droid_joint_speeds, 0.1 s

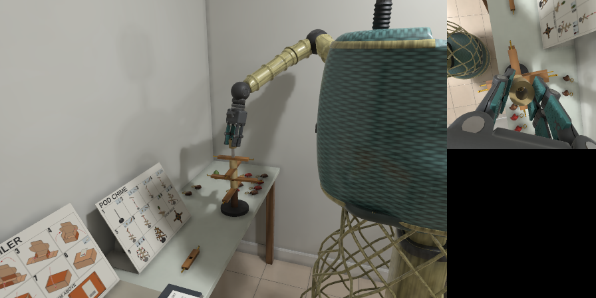R joints 123 60 42 125 97 51 -12, 611 -252 354, 10 24 -97, 93 -37 0, 34. Torso joints 812. Base. Camera 49 1016 803, 41 -85 -33, -91 -42 -4

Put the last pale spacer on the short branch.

[-0.17, -0.05, -0.08, -0.04, -0.17, -0.18, 0.04, 1.00, 0.000, 0.000, 0.000, 0.00]
